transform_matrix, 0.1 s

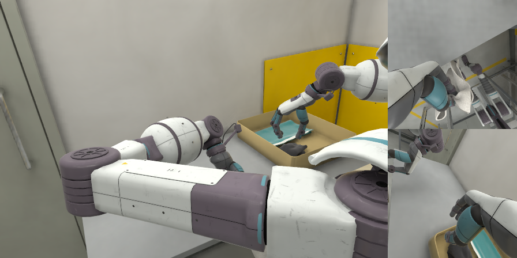R 656 -181 182, -1 0 -100, 71 70 0, 46, tips 21 25 153, 30 91 155, 6 91 154. L 466 127 138, -98 -9 -18, -18 -1 98, 0, tips 13 -42 153, 29 -58 153, 6 -65 155. Base. Camera -85 524 704, 83 -35 -44, -42 -90 -8
right matrix: -0.703 0.711 -0.007 0.656 0.711 0.703 0.004 -0.181 0.007 -0.002 -1.000 0.182; gripper: 0.046; thumb: 0.021 0.025 0.153; index: 0.030 0.091 0.155; middle: 0.006 0.091 0.154
left matrix: 0.086 -0.176 -0.981 0.466 -0.996 -0.010 -0.086 0.127 0.006 0.984 -0.176 0.138; gripper: 0.000; thumb: 0.013 -0.042 0.153; index: 0.029 -0.058 0.153; middle: 0.006 -0.065 0.155
base: 0.000 0.000 0.000

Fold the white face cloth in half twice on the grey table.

right matrix: -0.703 0.711 -0.007 0.656 0.711 0.703 0.004 -0.181 0.008 -0.002 -1.000 0.182; gripper: 0.045
left matrix: 0.087 -0.178 -0.980 0.471 -0.996 -0.010 -0.087 0.128 0.005 0.984 -0.179 0.120; thumb: 0.025 -0.079 0.139; index: 0.028 -0.039 0.144; middle: 0.007 -0.051 0.148
